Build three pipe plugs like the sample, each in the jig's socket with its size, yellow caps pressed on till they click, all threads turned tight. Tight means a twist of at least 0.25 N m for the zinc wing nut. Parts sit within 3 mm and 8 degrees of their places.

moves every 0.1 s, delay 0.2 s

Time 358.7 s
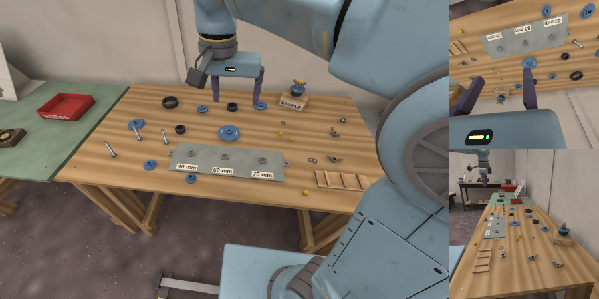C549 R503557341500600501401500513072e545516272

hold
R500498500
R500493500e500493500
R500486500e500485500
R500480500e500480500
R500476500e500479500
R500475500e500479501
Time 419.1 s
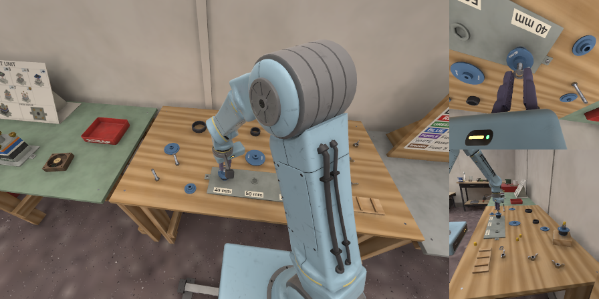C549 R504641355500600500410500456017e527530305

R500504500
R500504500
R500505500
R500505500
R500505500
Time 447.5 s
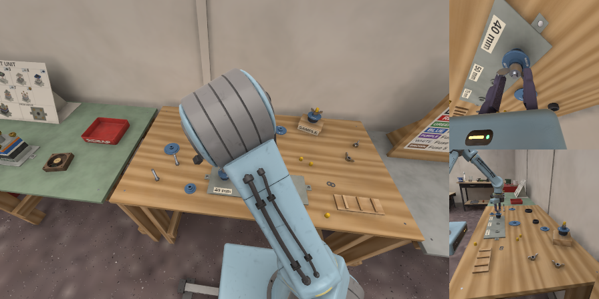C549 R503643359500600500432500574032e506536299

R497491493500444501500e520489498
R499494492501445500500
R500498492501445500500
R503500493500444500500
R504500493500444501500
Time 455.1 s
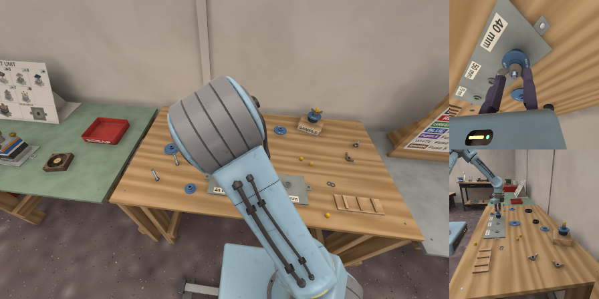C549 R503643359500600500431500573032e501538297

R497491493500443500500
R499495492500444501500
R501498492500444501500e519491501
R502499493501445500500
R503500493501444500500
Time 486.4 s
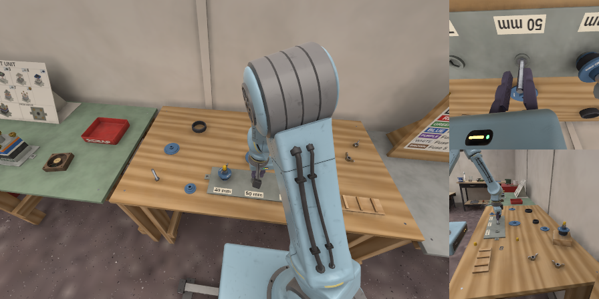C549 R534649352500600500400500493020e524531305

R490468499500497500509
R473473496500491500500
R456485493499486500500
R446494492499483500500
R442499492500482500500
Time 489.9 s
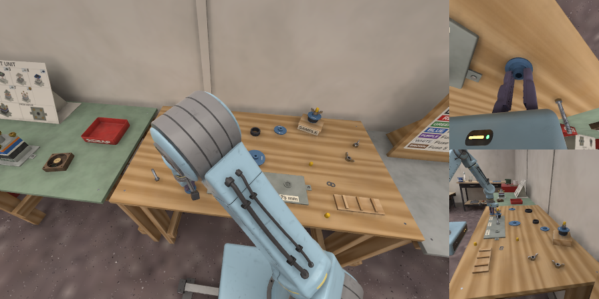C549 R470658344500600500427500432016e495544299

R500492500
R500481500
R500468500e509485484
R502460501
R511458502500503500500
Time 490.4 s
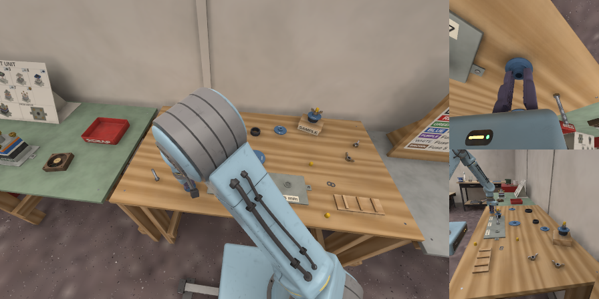C549 R470653343500600500427500432016e497542297

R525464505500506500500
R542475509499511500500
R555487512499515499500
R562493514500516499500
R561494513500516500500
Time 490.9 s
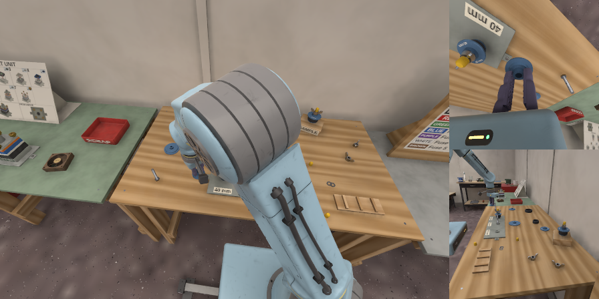C549 R488634347500600500417500444016e512530290

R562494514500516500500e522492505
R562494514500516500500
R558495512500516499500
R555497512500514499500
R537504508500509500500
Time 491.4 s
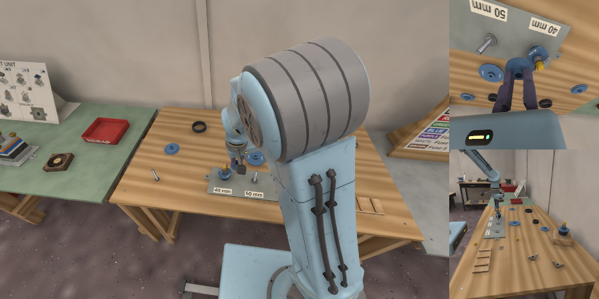C549 R518632353500600500405500469017e522526293

R519511504500505500500
R506509502
hold
hold
R501501495
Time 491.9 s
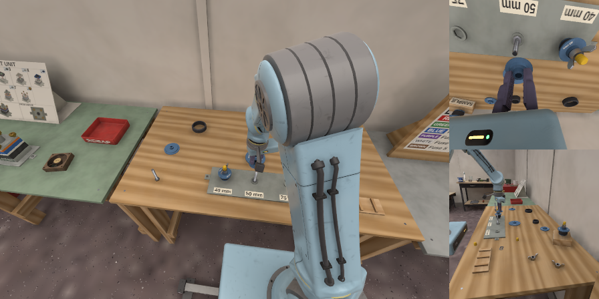C549 R532634356500600500402500480017e527526298

R503503491
R504504489
R503506490
R502508494
R501508498
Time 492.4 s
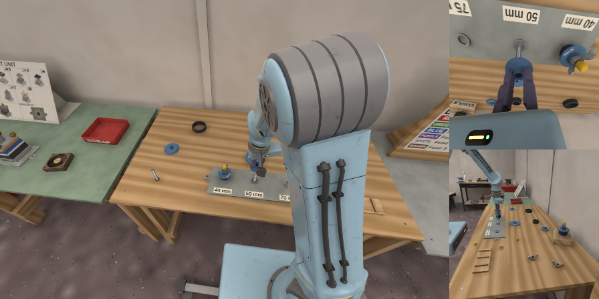C549 R533636352500600500402500480016e528525296

R500509500
R500509500
R500510500
R500512500
R500513500
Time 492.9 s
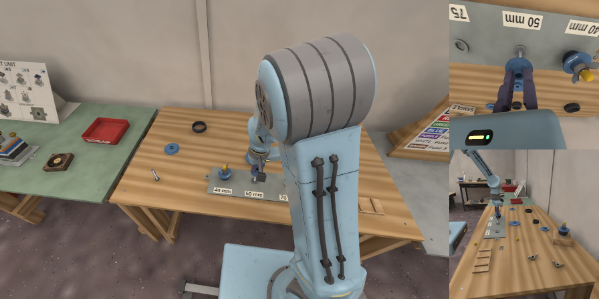C549 R533640352500600500402500480016e527527299

R501513500
R500513499
R500513500500501500500
R500513500
R500513500
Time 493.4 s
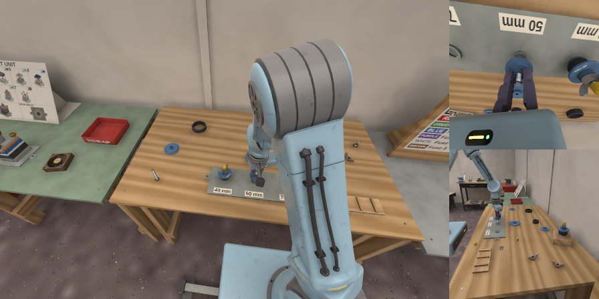C549 R533648351500600500402500480016e526530304

R500512500
R500512500e496507508
R500509500
R500505500
hold
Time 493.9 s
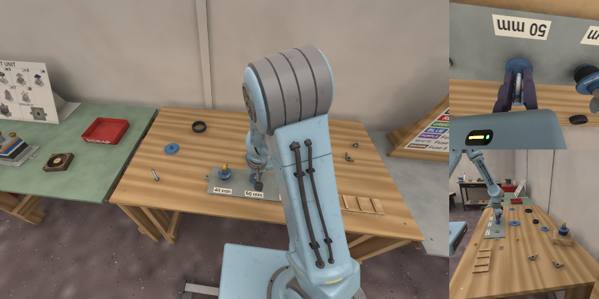C549 R533655352500600500402500481016e525534310

hold
hold
R500500500500500500512
hold
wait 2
R499498500
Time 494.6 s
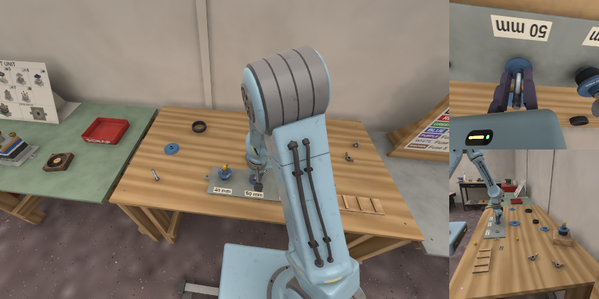C549 R533655352500600500402500481029e525534310

R498493500
R498487507500500500531
R500484520500501500500
R502487536500502500500
R503493549500503500500
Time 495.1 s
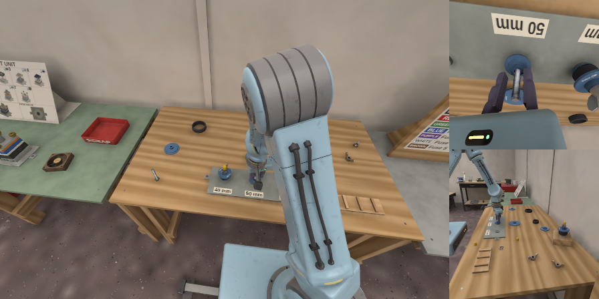C549 R533651354500600500402500481035e524533308

R503497557500503500500
R503499559500503500500
R504499558500503500500e497528532
R504499559500503501500e499530532
R503498558501503501500
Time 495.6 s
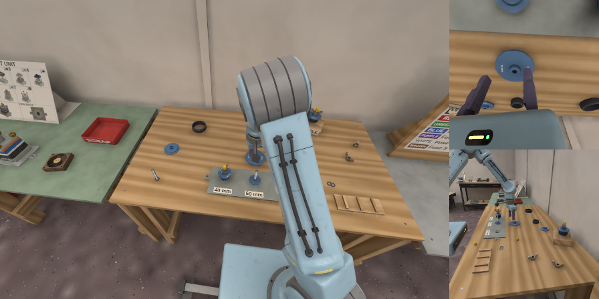C549 R534648378500600500401500486060e523541319

R504498559501503500500
R503499557500503500500
R503501554500503500500
R503504541501503501500
R502509522501502501500
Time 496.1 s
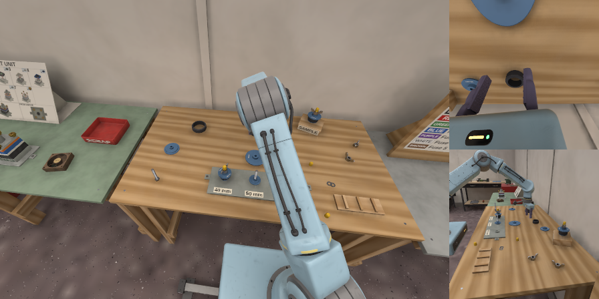C549 R537647413501600499400500492060e527564341

R501510508
hold
R500502501
R500500500
hold
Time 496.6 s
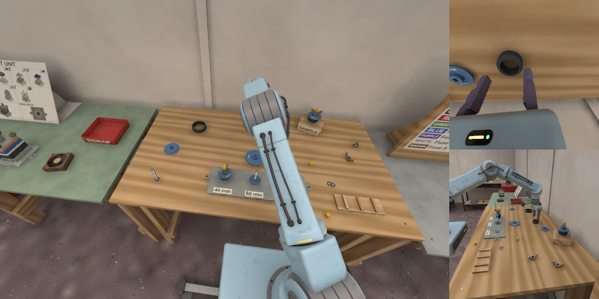C549 R537650421500600500400500494060e529571345

R500503500
R500509501
R500516501
R500518500
R500517499
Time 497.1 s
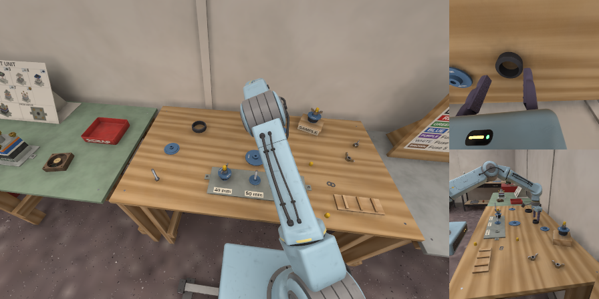C549 R537653422500600500400500494060e529572346

R500513500
R501508500
R503503500
R503501500
hold
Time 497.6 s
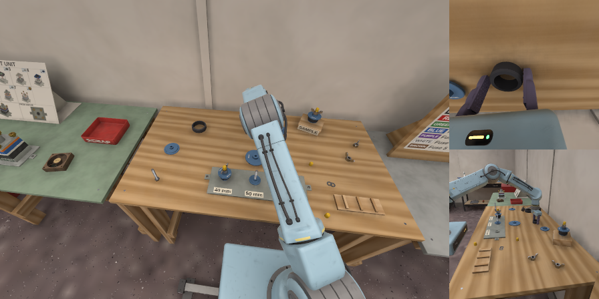C549 R538660422500600500400500494060e529575348

hold
R500500500500500500481
hold
hold
hold
hold
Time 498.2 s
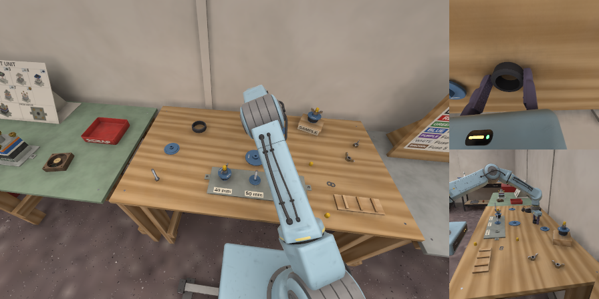C549 R538660422500600500400500494048e529575348

R500500500500500500495
hold
hold
R500500500500500500490
hold
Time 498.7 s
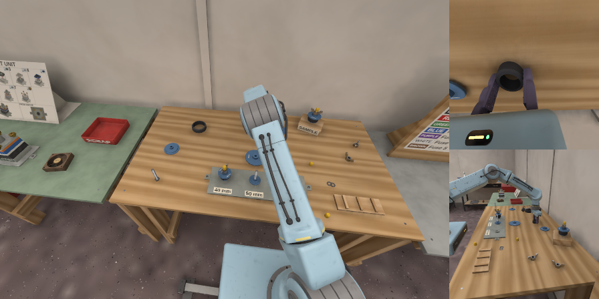C549 R538660422500600500400500494040e529575348

hold
R500492499500500500505
R500484495500500500505
R498479477500499500500e490471482
R495481458500497499500
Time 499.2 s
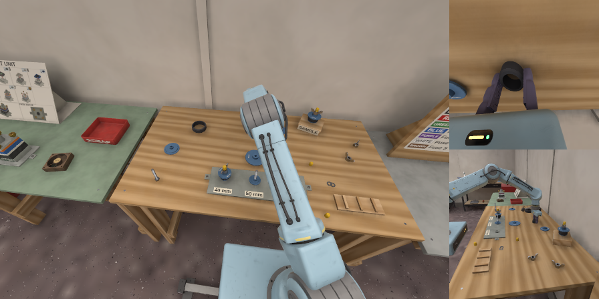C549 R538659421500600500400500494035e529575347

R493481447500496499500
R494483444500497500497
R497489463500498500507
R499496487
R500501500499500500490
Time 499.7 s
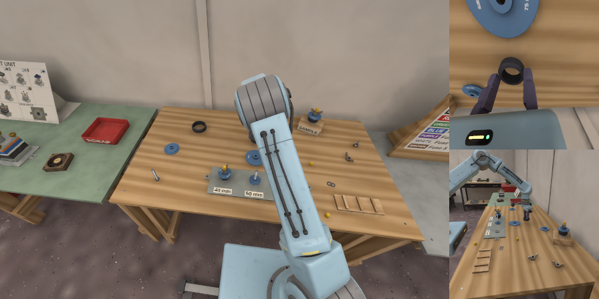C549 R536648398500600501401500490041e524551330

hold
hold
R500500500500500500504
hold
R500500500500500500504
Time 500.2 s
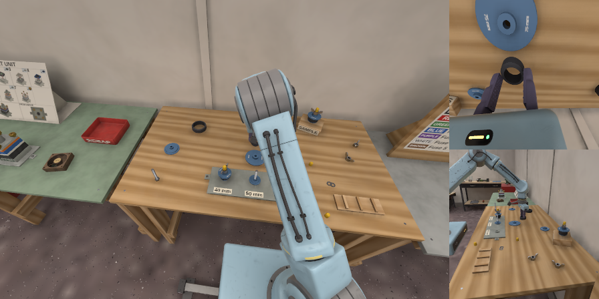C549 R536647397500600500401500489036e524551330

hold
hold
hold
R499503500496500499519
R497505501492501499500
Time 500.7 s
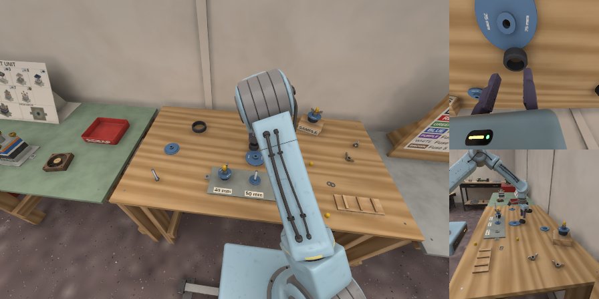C549 R536647397500600500401500489041e524551330

R496508502489501499500
R496508502488501499500
R496508502488501498500
R495508501489501499500
R497512499493500500500
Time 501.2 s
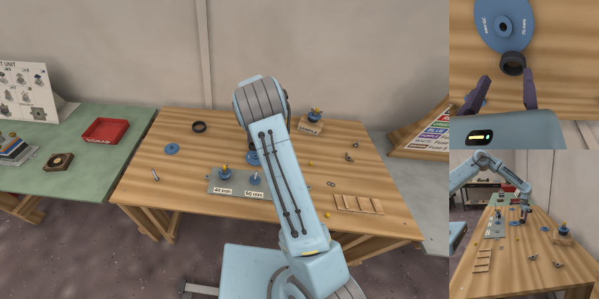C549 R534650397502599486400500491060e523558335

R500516497
R501515496
R501512496
R502507498
R503502500
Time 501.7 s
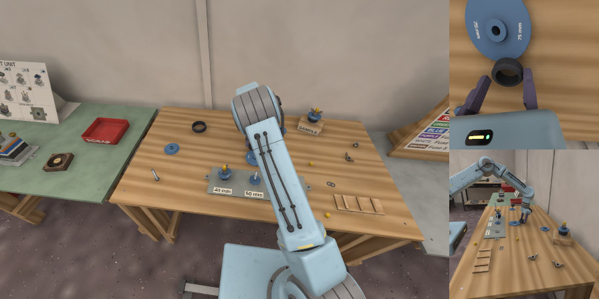C549 R533658397503597475400500491060e523566340

hold
hold
R500500500500500500481
hold
hold
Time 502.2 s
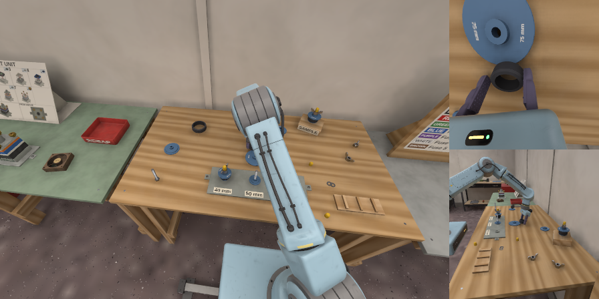C549 R534659396502597475400500491060e523566341

hold
hold
R500500500500500500494
hold
hold
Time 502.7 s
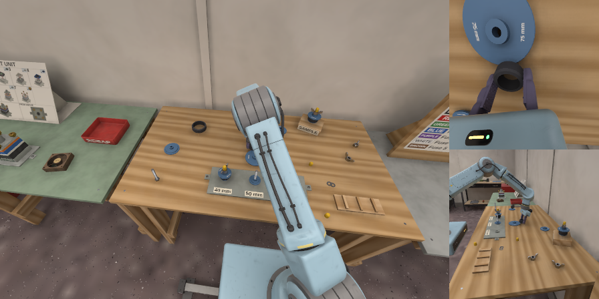C549 R534659396502597475400500491042e523566341

R500500500500500500490
hold
hold
R500500500500500500504
hold
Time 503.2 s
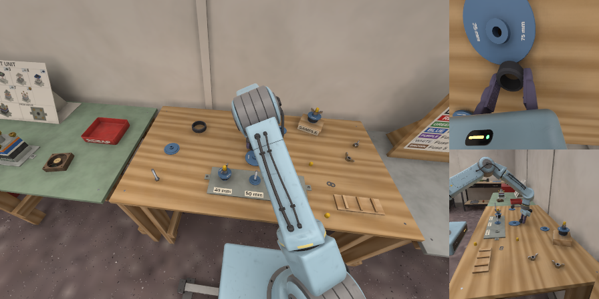C549 R534659396502597475400500491037e523566341

hold
hold
hold
R500500500500500500497
hold
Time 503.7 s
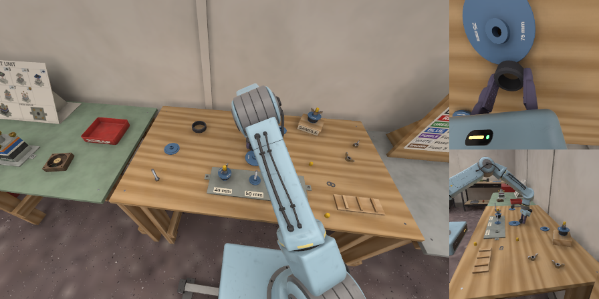C549 R534659396502597475400500491042e523566341

hold
R500500500500500500496
R500500500500500500490
hold
R500500500500500500494
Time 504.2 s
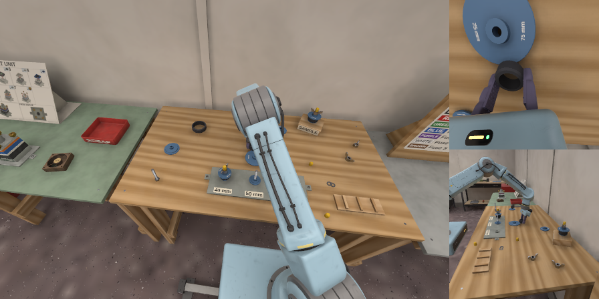C549 R534659396502597475400500491040e523566341

hold
R500500500500500500490
R500500500500500500490
R500500500500500500490
hold
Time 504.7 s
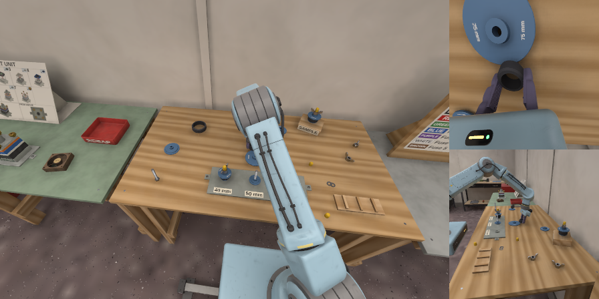C549 R534659396502597475400500491036e523566341

R500500500500500500505
hold
hold
R500500500500500500497
R500500500500500500494
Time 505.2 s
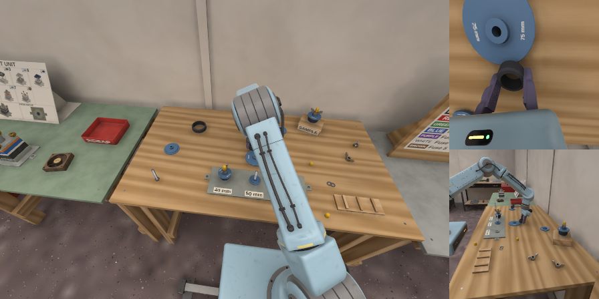C549 R534659396502597475400500491039e523566341

hold
hold
hold
hold
hold
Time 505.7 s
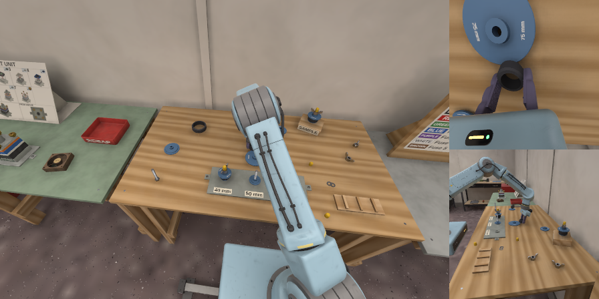C549 R534659396502597475400500491036e523566341

R500500500500500500509
hold
hold
hold
R500500500500500500507
hold
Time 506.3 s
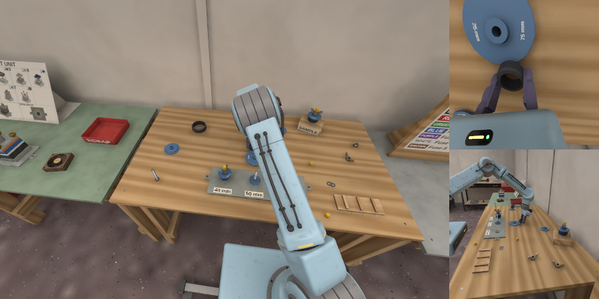C549 R534659396502597475400500491038e523566341

hold
hold
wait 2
R500491499501500500500
R499482494
R499476477504498500500
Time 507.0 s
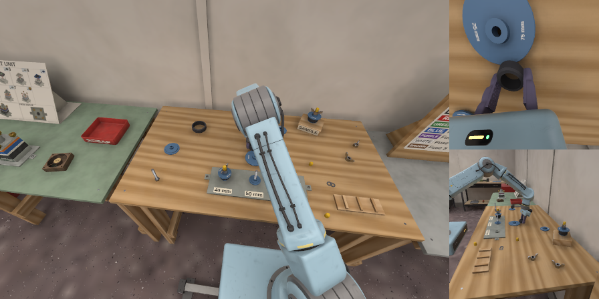C549 R534658396502597475400500491037e523565340

R498476459507497501500e493454461
R497474447509496501500
R497473443510495501500
R497474443510495501500
R498476448508496501500
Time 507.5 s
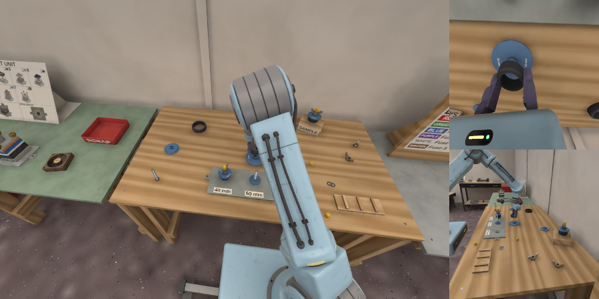C549 R533646378502599487401500486037e521547325

R498481459506497501500
R499488473504498501500
R499495488502499500500
hold
hold
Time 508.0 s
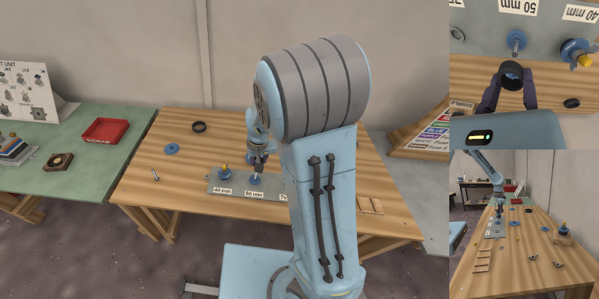C549 R532636356500600500402500481037e527527299

hold
hold
R499501495
R498502491
R498504490
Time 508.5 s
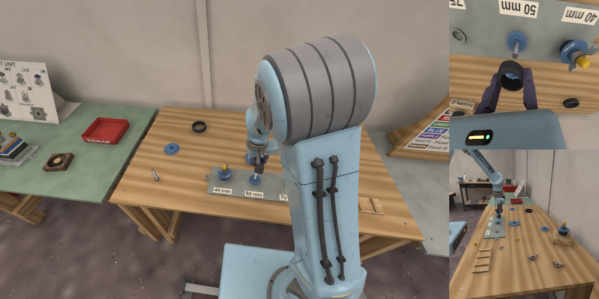C549 R532636355500600500402500481037e527527298

R499508491
R499513494
R500518498
R500520500
R500521500
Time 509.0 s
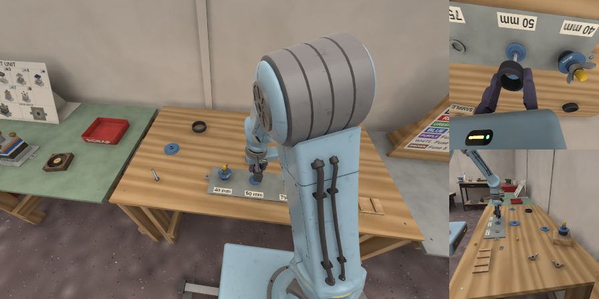C549 R531642351500600500402500481037e526528300

R500520500e493510514
R500519500500500500505e493510513
R500515499
R500510500500500500490
R500507500500500500490
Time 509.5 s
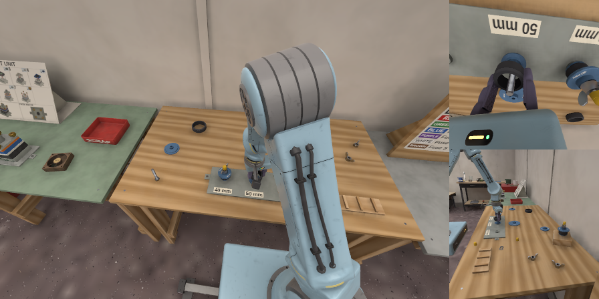C549 R531651351500600500402500481042e524532306

R500505500500500500497
R499503500
R498502500
hold
R499501499
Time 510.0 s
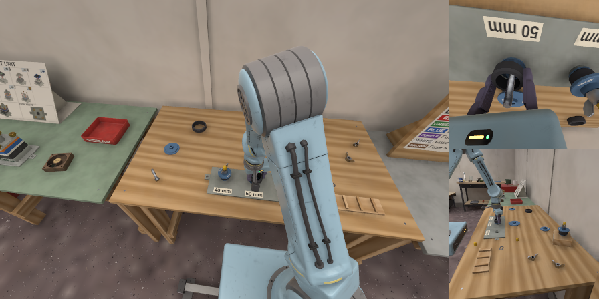C549 R530654351500600500402500481046e523534309

R499502500500500500504
R499502500
hold
hold
hold
